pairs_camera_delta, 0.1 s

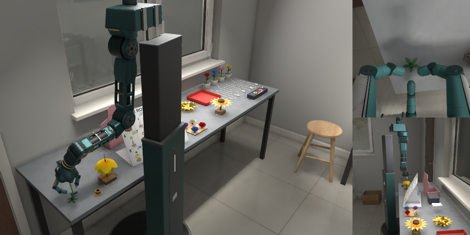R -494 353 1390, 0 89 46, 99 -7 15, 29, tips 0 -23 136, 20 12 136, -20 11 137. Base. Camera 996, 0 -89 -46

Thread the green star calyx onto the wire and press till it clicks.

position x=+0 y=+2 z=+0 rotation rx=+0.0 ry=+0.1 rz=-0.2 grip=-1 thumb thumb_x=+0 thumb_y=+0 thumb_z=+0 index index_x=+0 index_y=+0 index_z=+0 middle middle_x=+0 middle_y=+0 middle_z=+0
